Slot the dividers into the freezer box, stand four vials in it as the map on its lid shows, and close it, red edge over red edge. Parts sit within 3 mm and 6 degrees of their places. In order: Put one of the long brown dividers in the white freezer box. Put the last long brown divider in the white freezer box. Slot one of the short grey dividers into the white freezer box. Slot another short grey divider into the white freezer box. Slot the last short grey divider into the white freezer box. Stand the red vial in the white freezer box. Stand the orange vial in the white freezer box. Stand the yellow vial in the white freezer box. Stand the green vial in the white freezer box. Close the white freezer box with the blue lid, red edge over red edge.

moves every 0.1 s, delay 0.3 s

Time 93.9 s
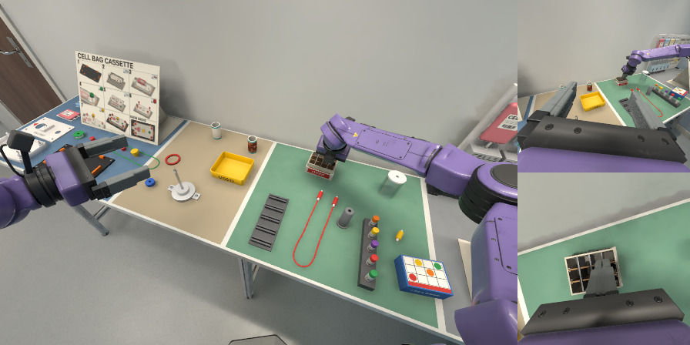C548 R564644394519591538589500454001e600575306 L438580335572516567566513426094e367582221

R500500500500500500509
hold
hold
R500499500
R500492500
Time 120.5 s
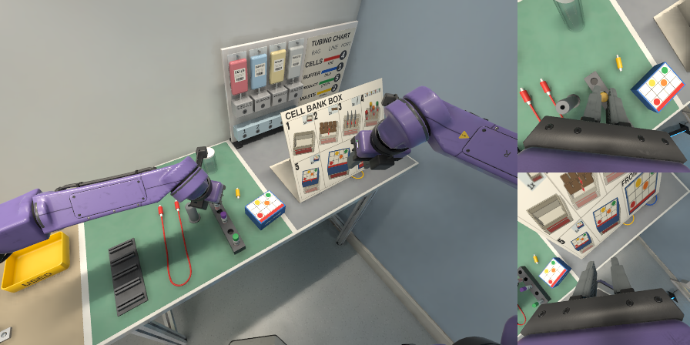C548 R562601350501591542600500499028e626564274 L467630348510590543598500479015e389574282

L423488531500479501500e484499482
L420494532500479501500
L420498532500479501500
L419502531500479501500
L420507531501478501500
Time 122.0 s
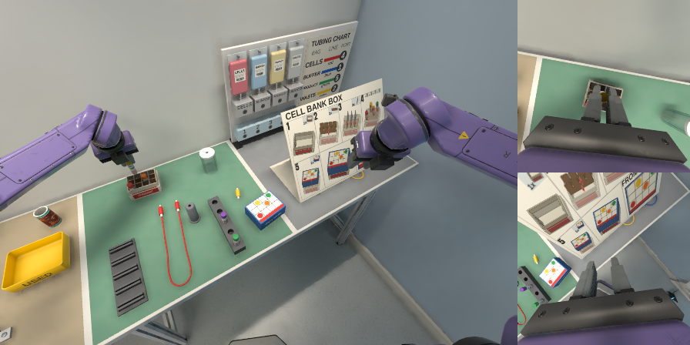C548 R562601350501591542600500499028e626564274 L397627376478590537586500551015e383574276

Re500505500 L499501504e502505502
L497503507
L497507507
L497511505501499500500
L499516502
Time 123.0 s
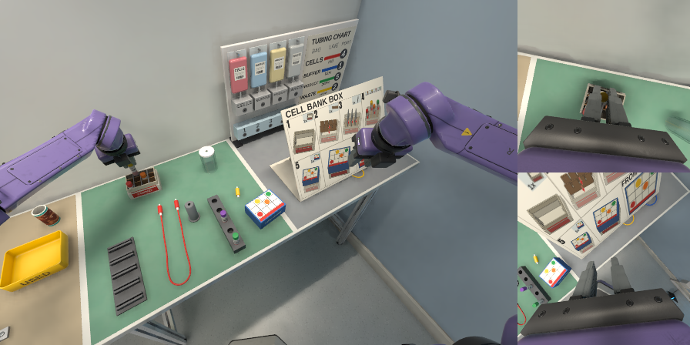C548 R562599350501591542600500499028e626564275 L396632378477590538586500552015e384575277

L500519499
L500514499
hold
L500504500
hold
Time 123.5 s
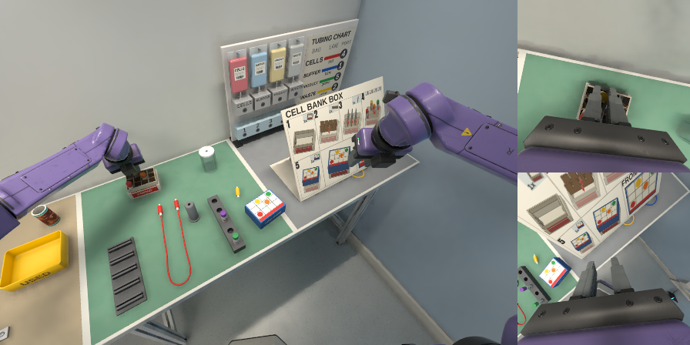C548 R562600350501591542600500499028e626564275 L396641378477590538586500552015e384579278

hold
hold
L500502500500500500514
L500502500500500500507
L500501500
hold
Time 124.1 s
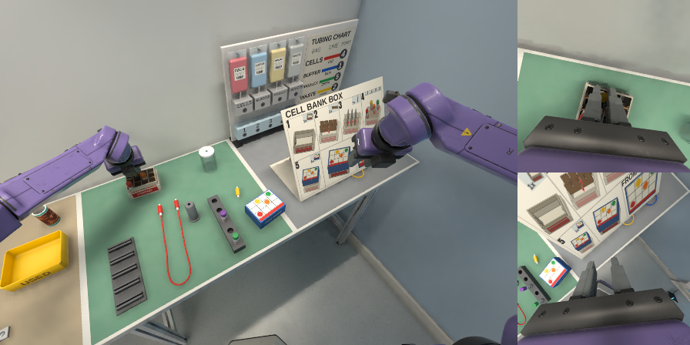C548 R562600350501591542600500499028e626564275 L396642378477590538586500552016e384580278

L500493500
L500483500
L508473495500505500500
L523465486499512500500
L541464475500519500500
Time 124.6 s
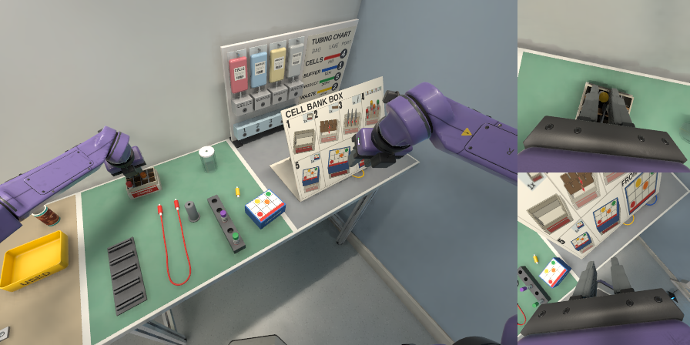C548 R562600350501591542600500499028e626564275 L396641378477590538586500552022e384579278

L557471464500522500500
L567481457500523500508
L572488454499522500500
L574494453499521500500e494499492
L574497452499521500500e498501497
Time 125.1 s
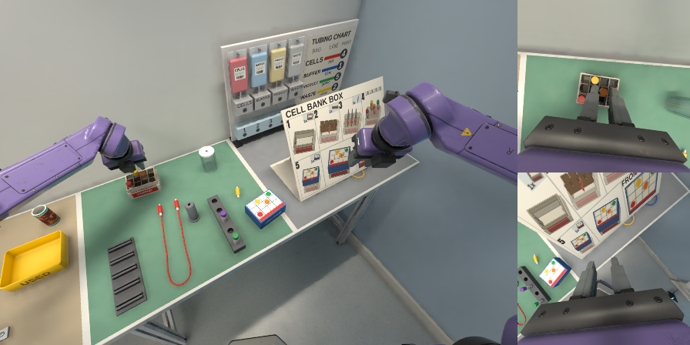C548 R562600350501591542600500499028e626564275 L406630372483590541593500537022e380574273

L575499451499521499500
L575499451499521499500
L575500451499520499500
L575502451499520500500
L575505451499521500500
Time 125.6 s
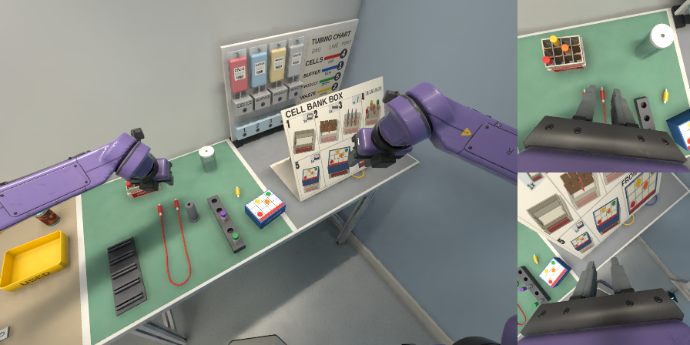C548 R562600350501591542600500499028e626564275 L438626352497590544600500506030e378573270

L575507451500522500500
L571510454500522499500e525507528
L564512458500521499500e526508526
L552514466499519499500e521511521
L537515475499516500500
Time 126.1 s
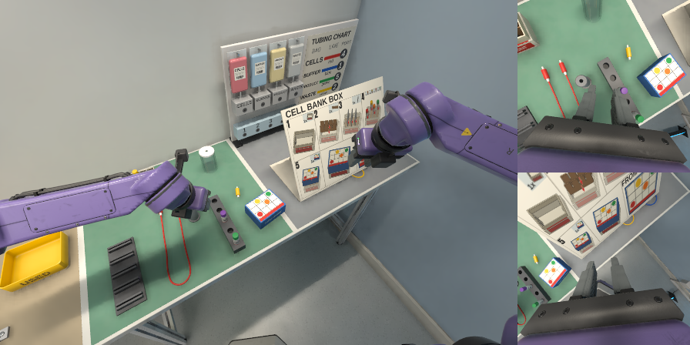C548 R562600350501591542600500499028e626564275 L464627335508590543598501481030e383572277

L522513484499512500500
L511509492
L504504497500504499500
hold
hold
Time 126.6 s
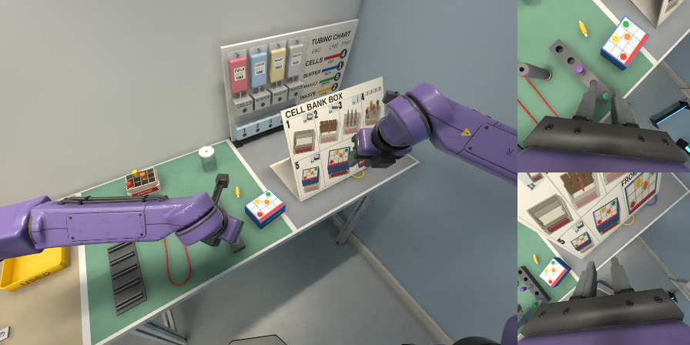C548 R562600350501591542600500499028e626564274 L484633321519590539590500456030e392576285

hold
L501510500
L501519501
L501523501
L500520501
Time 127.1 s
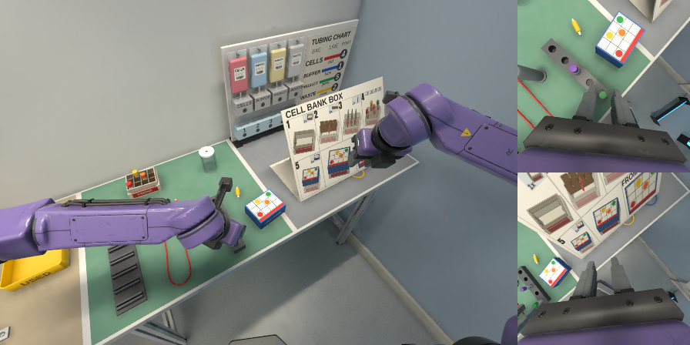C548 R562600350501591542600500499028e626564275 L485634321520590539589500454030e392577285

L500513499
hold
hold
L500501500500500500470
hold
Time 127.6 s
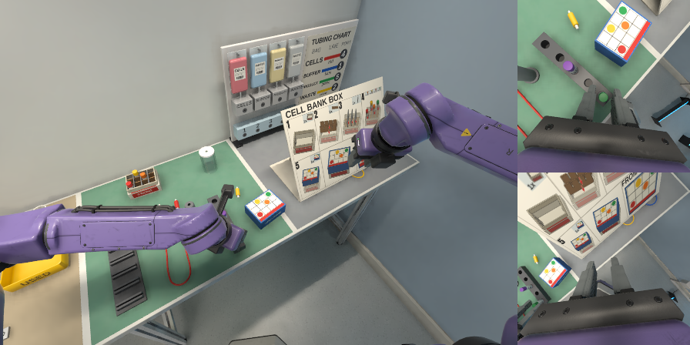C548 R562600350501591542600500499028e626564274 L485641321520590539589500454030e392580285

hold
hold
hold
hold
L499490500
L498477501500499500500
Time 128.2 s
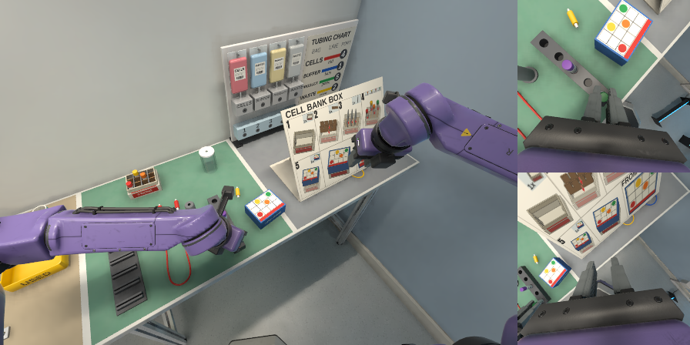C548 R562600350501591542600500499028e626564275 L485642321520590539589500454015e392580285

L491457507500496500500
L482445515500493500500
L466444527501491501500
L452452538500489501500
L440464547500488500500
L434474552500487500500e477495474
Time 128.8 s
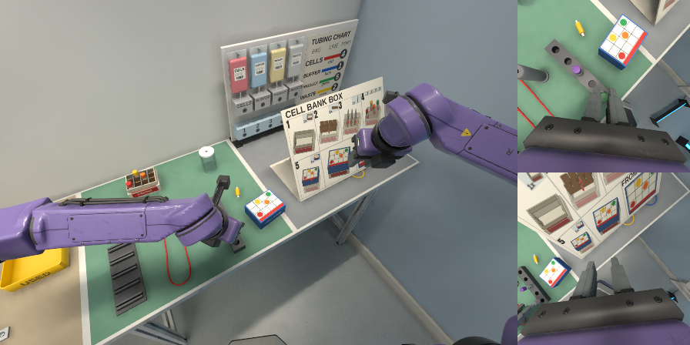C548 R562600350501591542600500499028e626564275 L482629324519590540591499458015e389573283

L430484554500488500500
L429491555500488500500
L429496555500488500500
L429498556501488501500
L429501556501488501500
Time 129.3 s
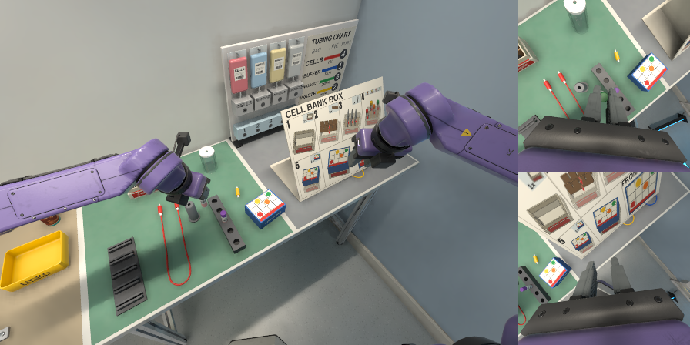C548 R562600350501591542600500499028e626564275 L458616343512590542596499473015e381569273

L429504555501488501500
L429508555501488500500
L431512553501487500500
L436517549501487501500
L446522542501488501500
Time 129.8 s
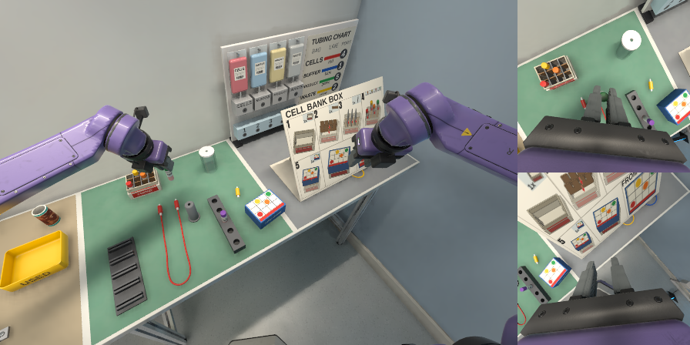C548 R562600350501591542600500499028e626564275 L430616365505590543599499489015e380570272

Re500500500 L462524529501490501500e511513514
L478523517501493501500
L491517508
L497509503
L500503501500499500500
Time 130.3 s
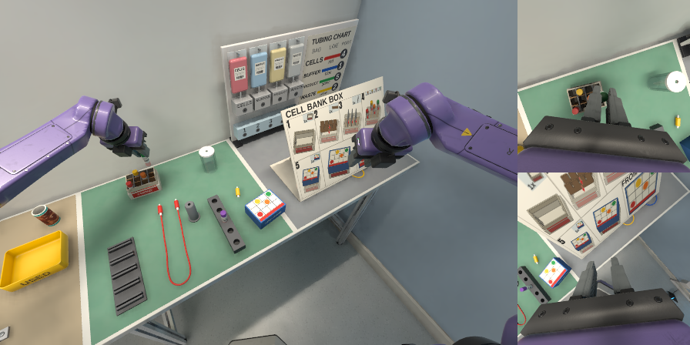C549 R562600350501591542600500499028e626564274 L408623382498590543600499505015e384574278

hold
hold
L500500500
L500503499
L501507499
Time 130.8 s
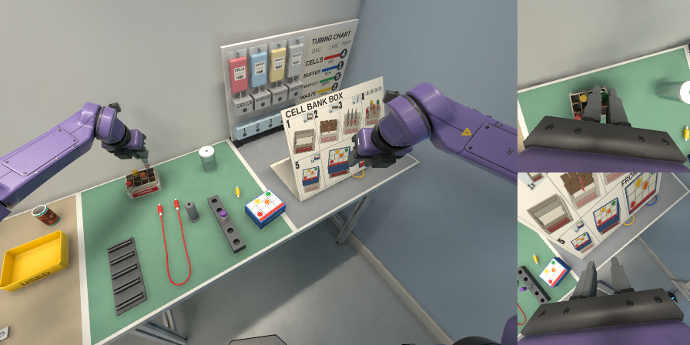C548 R562600350501591542600500499028e626564275 L406627383497590544600500508015e385575279

L501513499
L501518500
L500521500
L500524500
L500524500
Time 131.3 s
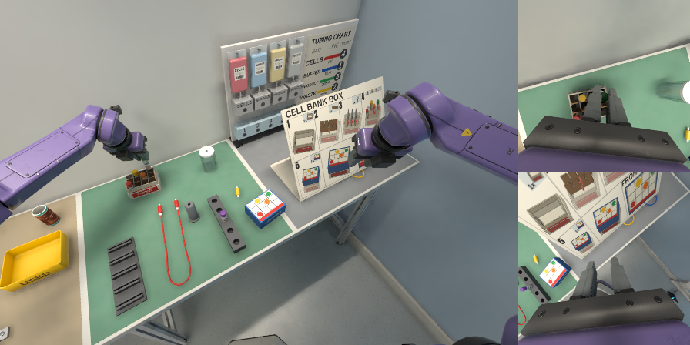C548 R562600350501591542600500499028e626564275 L407630383497590544600500508015e385576279

L500524499
L500520500
L500516500
L500511500
hold
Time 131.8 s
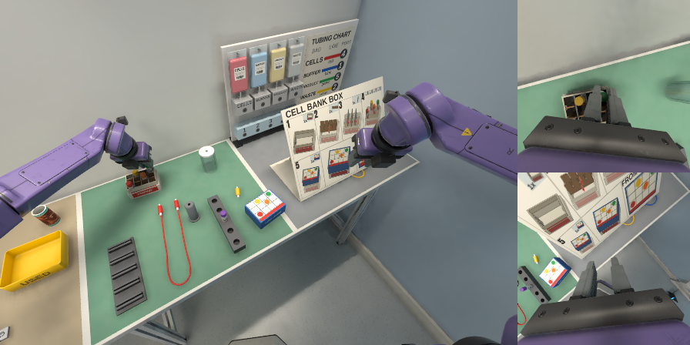C548 R562600350501591542600500499028e626564274 L407639383497590543600500508015e385579279

hold
hold
L500502500500500500514
L500502500499500500507
hold
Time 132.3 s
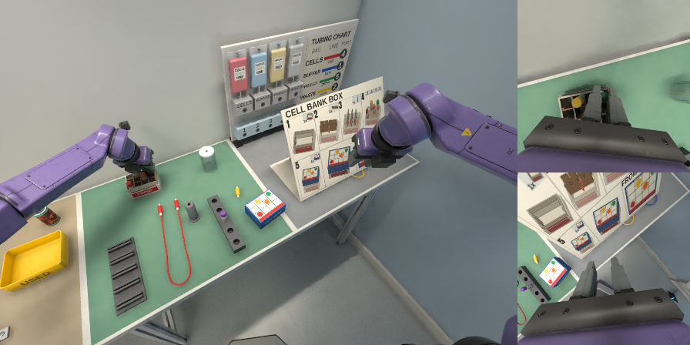C548 R562600350501591542600500499028e626564275 L407641383497590544600500508015e385581279

hold
L500493499
L500483499
L509473497500504500500
L525464492500511500500
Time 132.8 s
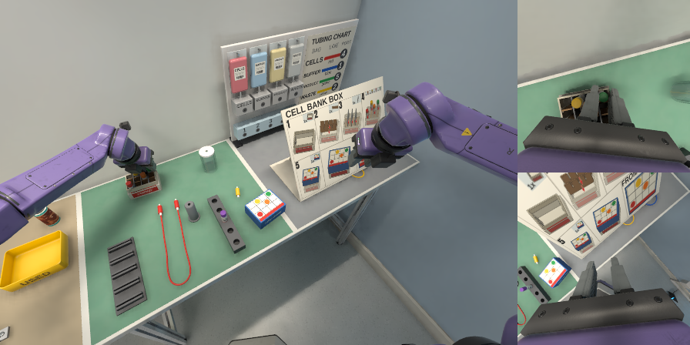C548 R562600350501591542600500499028e626564275 L407642383497590543600500508022e386580279

L547465485499518500500
L564471479499521500500
L576481474499522500540e503494503
L581489472499521500540e507497507
L583494472499520500540e510500510
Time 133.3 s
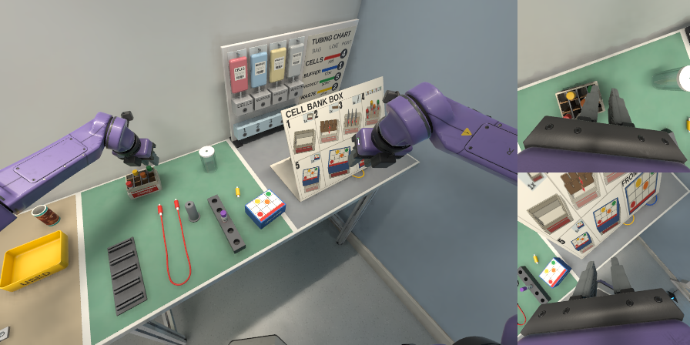C548 R562599350501591542600500499028e626564275 L418630379503590543600500493022e385575278

L584496471498520500533
L584499471498520500500
L584499471499520500500
L584501471499519500500
L583503471499519500500
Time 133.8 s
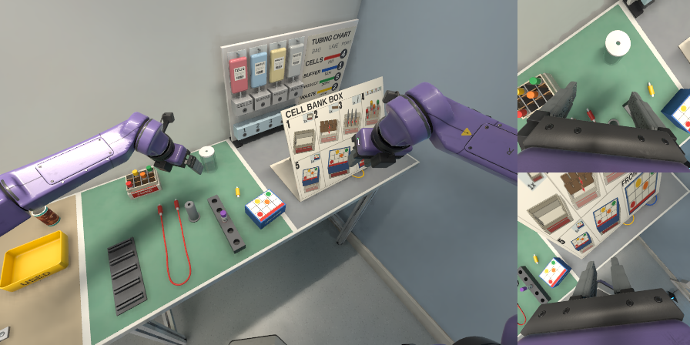C548 R562600350501591542600500499028e626564275 L451627368514591539594500465094e389574283

L583507470499520500500
L582511470499521500500e540507525
L577515472499521500500e540512522
L568519475499520500500
L554520481499517500500
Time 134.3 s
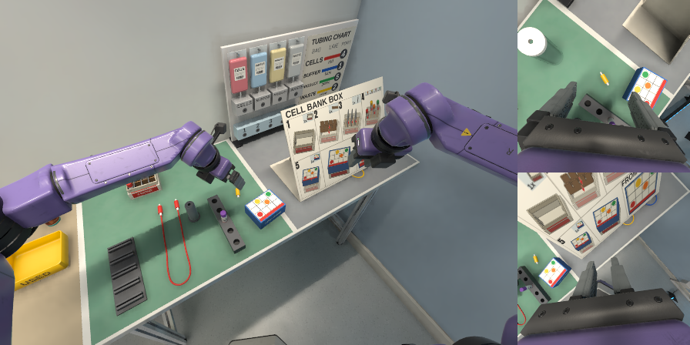C548 R562600350501591542600500499028e626564275 L480628358523591534583500444094e398574290

L536522486500514500500
L520518492500510500500
L509511496
hold
hold
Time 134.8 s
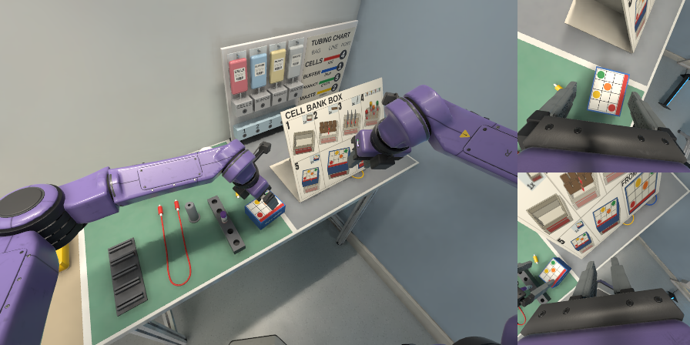C548 R562601350501591542600500499028e626564274 L504637350529592526566500425094e413580298

hold
hold
L502504499
L504508499
L504515498
L503519499
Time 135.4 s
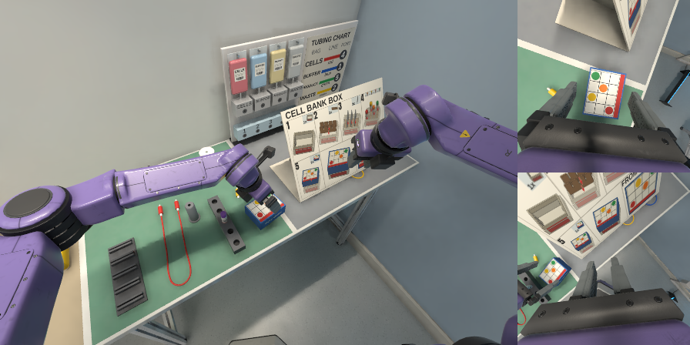C548 R562601350501591542600500499028e626564274 L505639349530592525564500423094e414581298

L501523500500501500500
L500524500
L499523500
L500520500500500500500
L500514499
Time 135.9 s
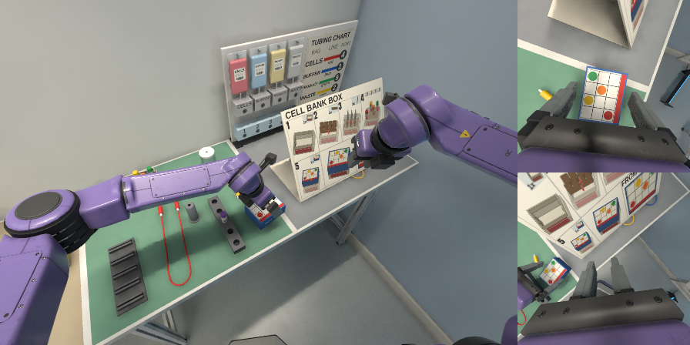C548 R562601350501591542600500499028e626564274 L506646349530592525564500423094e415584298

L500508500
hold
L499501500500500500462
hold
hold
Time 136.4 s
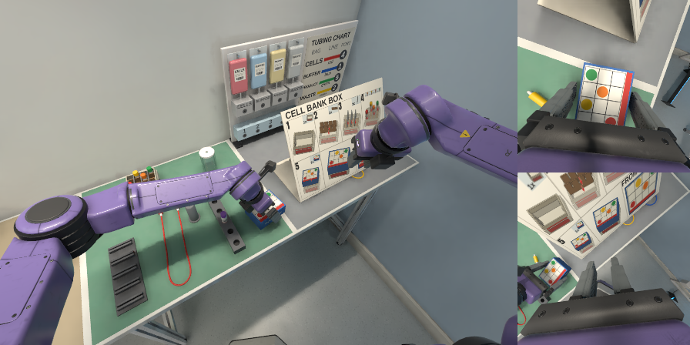C548 R562601350501591542600500499028e626564274 L506652349530592525564500423094e416587298

hold
L500500500
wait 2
L500489500
L498476500
L487458502500501500500
L472446505499503500500
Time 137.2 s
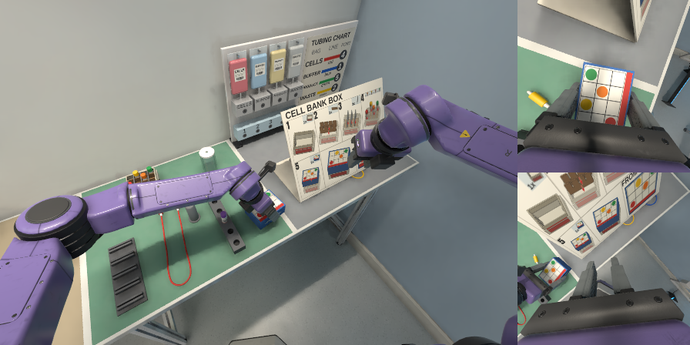C548 R562601350501591542600500499028e626564274 L506651349530592524563500423082e416587298

L453445508498504500500
L437451511497505500500
L425463513497505500500e454484476
L419473514497505501500e455491473
L415484515498505501500e458495471
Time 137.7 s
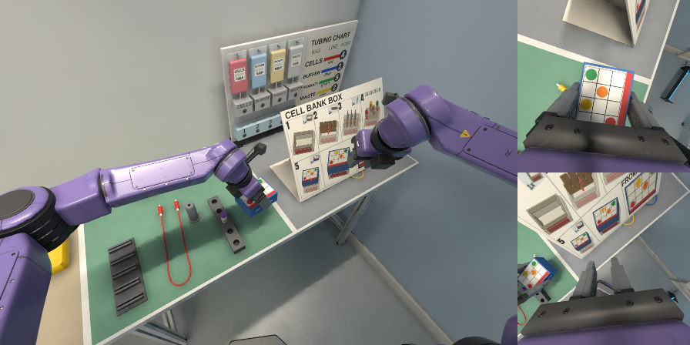C548 R562601350500591542600500499028e626564274 L494633351531592523561499421082e406577295

L413490516498505501500
L412495516498505500500
L412498515498505500500
L412500515498504500500
L413501515498504501500
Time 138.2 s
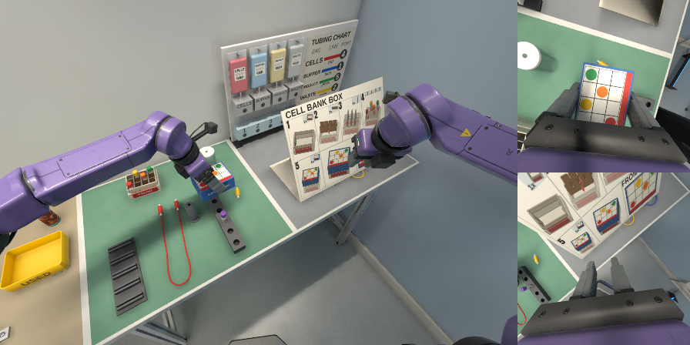C548 R562600350501591542600500499028e626564274 L461625357532593518555497417082e389574283

L413501515498504501500
L413502515498505501500
L413504515498505501500
L414507515498505501500
L421511514498505501500
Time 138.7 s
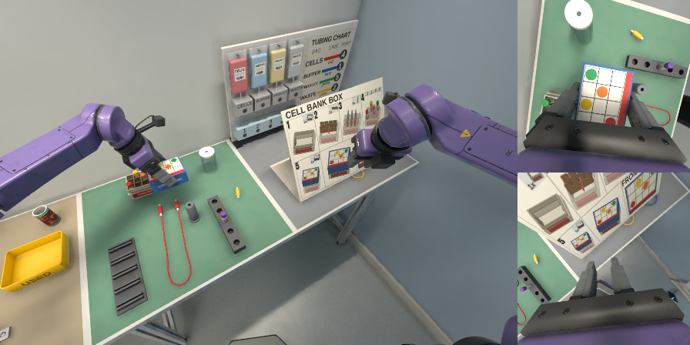C548 R562600350501591542600500499028e626564274 L427625363533594513550494413082e383573276

L431514512498504501500
L449516509499504501500
L466516506499503502500
L482512503
hold
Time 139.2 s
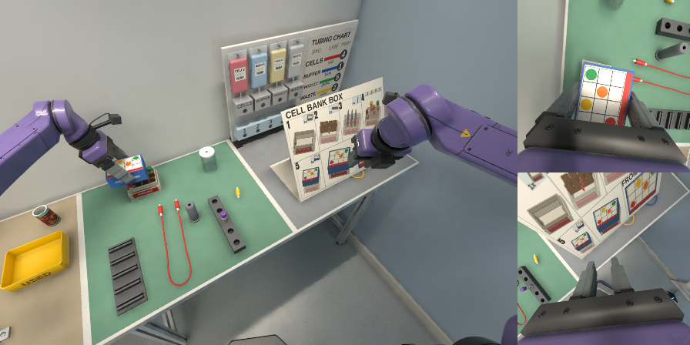C548 R562600350501591542600500499028e627564274 L398629368534594508544492411082e385572279

hold
hold
hold
L512500505
L523501511500500499500
L533501515
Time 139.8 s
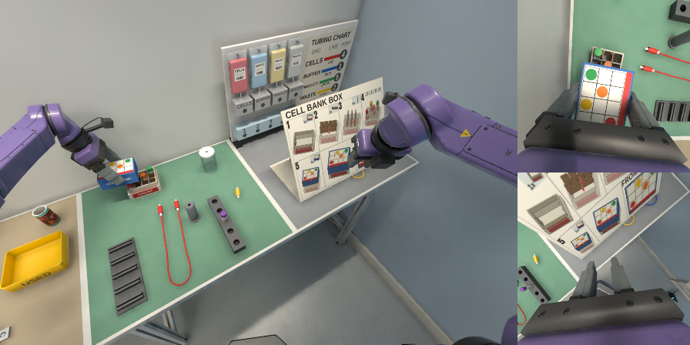C548 R562600350501591542600500499028e626564274 L392633369532594507543492410082e389574283

L534501516
L525502512
L514505507
L505511502
L501515500
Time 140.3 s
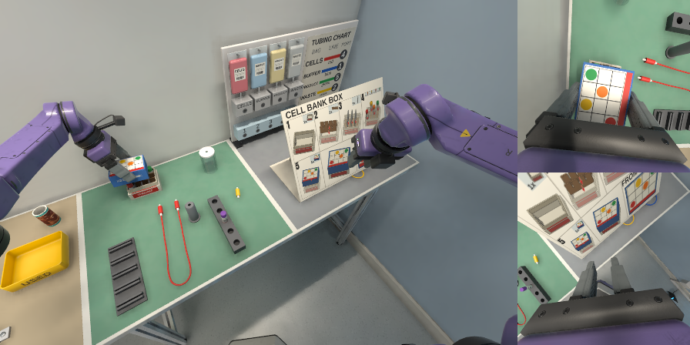C548 R562600350501591542600500499028e626564274 L401633374533594507543492410082e394575287

L500513500
hold
hold
hold
hold
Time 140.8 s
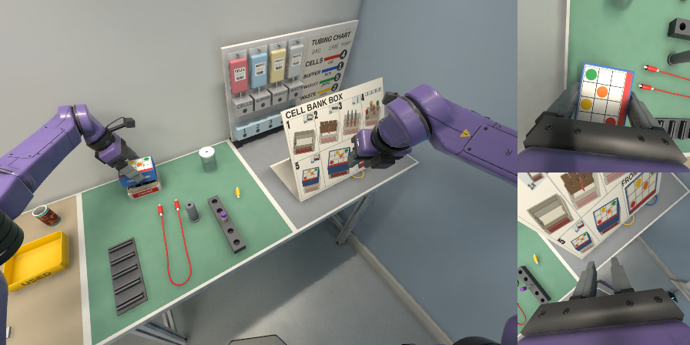C548 R562600350501591542600500499028e626564274 L403637375533594507543492410082e395577288

hold
L499502499
L499504499
L499506499
L499506498501500500500
L499505497502500499500
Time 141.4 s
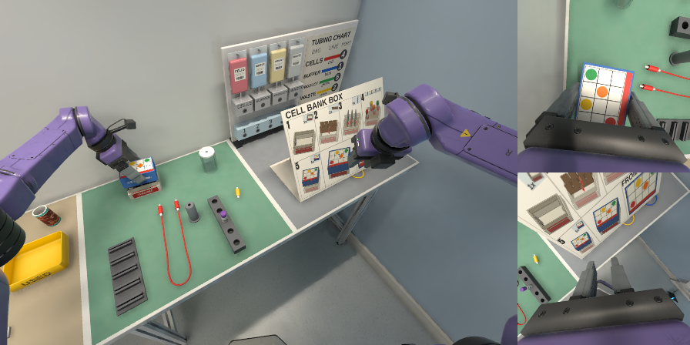C548 R562600350501591542600500499028e626564274 L403638375533594507543492410082e395577288

L498505496504500499500
L498505497506500498500e483508484
L499506497507500497500
L499507498507500497500
L500506499505500498500
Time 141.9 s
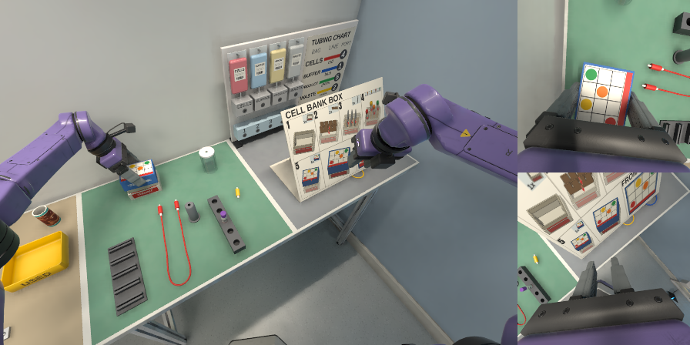C548 R562600350501591542600500499028e626564274 L403640374534594510542495410082e392578285

L500507500
L501507500
L501507501
L501507501
L500508501
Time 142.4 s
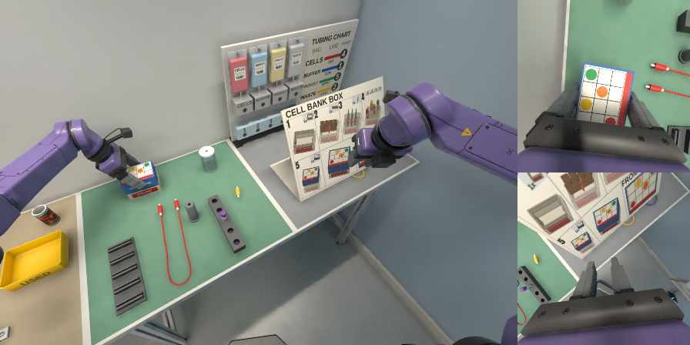C548 R562600350501591542600500499028e626564275 L403643373536592516542500409082e388581281

hold
L500501501
L500501500
hold
L500501500
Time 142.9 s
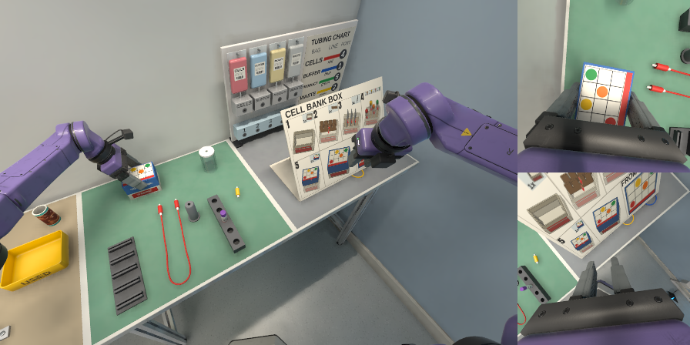C548 R562600350500591542600500499028e626564275 L402643374536592517543500409082e388581282

hold
hold
L500501500500500500514
hold
hold
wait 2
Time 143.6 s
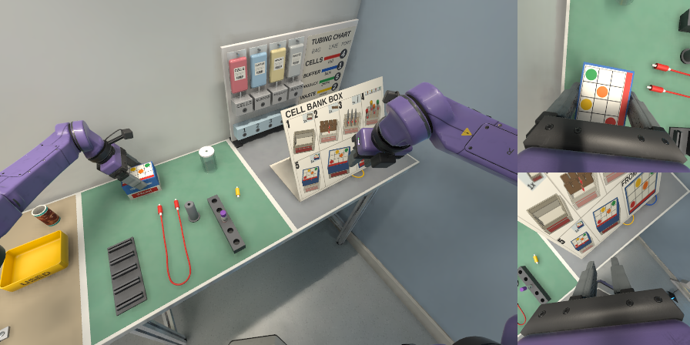C548 R562600350501591542600500499028e626564275 L403643374536592517543500410094e388581282

L500492499
L500482499
L502465494
L504449485
L506442476
L508443469
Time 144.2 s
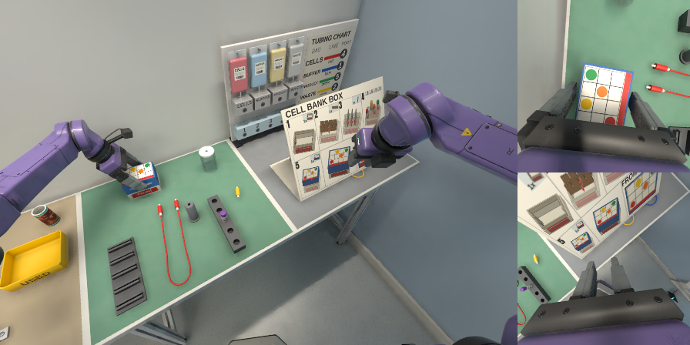C548 R562600350501591542600500499028e626564274 L403641373536592517543500410094e387579280

L508454471
L507465476
L504479485
L502489492
hold
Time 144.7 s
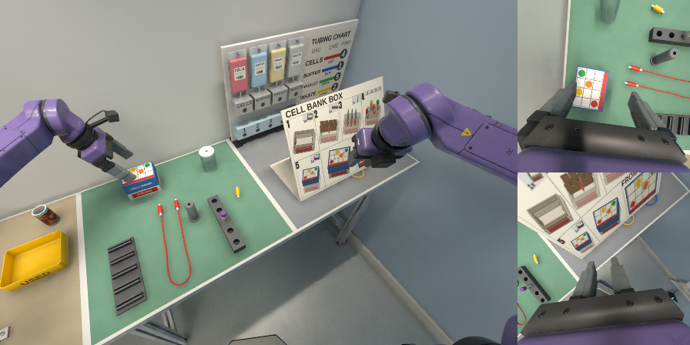C548 R562600350501591542600500499028e626564275 L405620364536592517543500410094e378571271

hold
hold
hold
hold
hold
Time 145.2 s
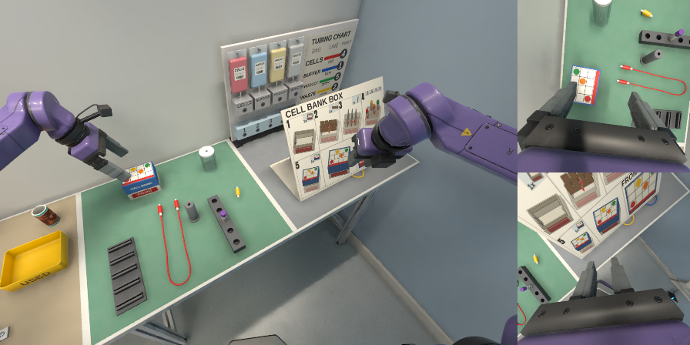C548 R562600350501591542600500499028e626564275 L406616361536592517543500410094e377570269

hold
hold
hold
hold
hold
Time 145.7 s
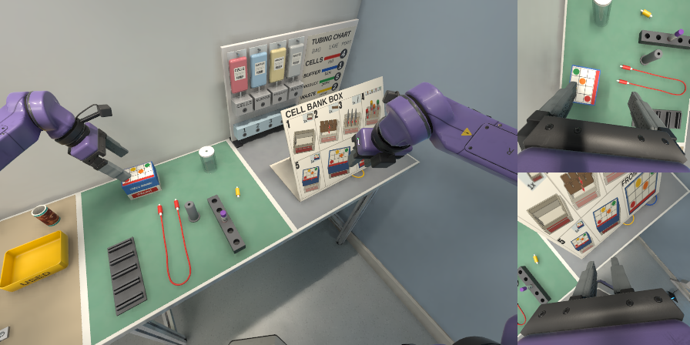C548 R562600350501591542600500499028e626564275 L406616361536592517543500410094e377570269

hold
